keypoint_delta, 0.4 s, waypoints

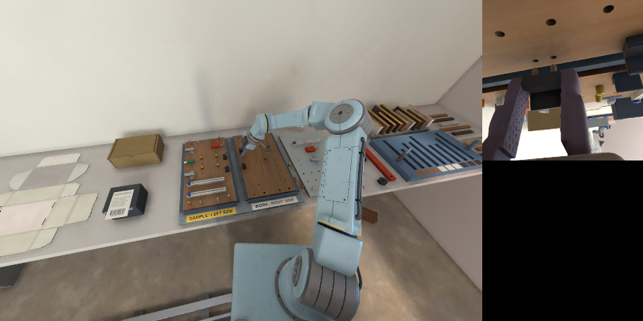R 9 612 573, -49 87 -9, 18 0 -98, 29. Base. Head 2 49. Camera 656, 0 76 65, 100 0 0

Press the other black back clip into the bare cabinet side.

R500502500505499472495500529 B500500500 E500500
